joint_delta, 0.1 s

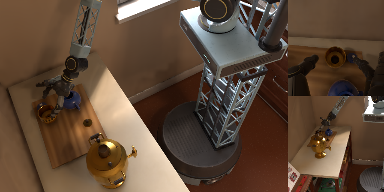R joints 49 82 42 97 8 -23 21, 866 -147 904, 71 11 -70, 16 -99 1, 108, tips 0 -67 176, 30 125 157, 0 65 178, -30 125 157. Torso joints 760. Camera 646 802 2077, -17 -56 -81, -94 34 -4

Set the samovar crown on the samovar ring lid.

R493509498485499503500501t500500499i500500499m500500500r500500499
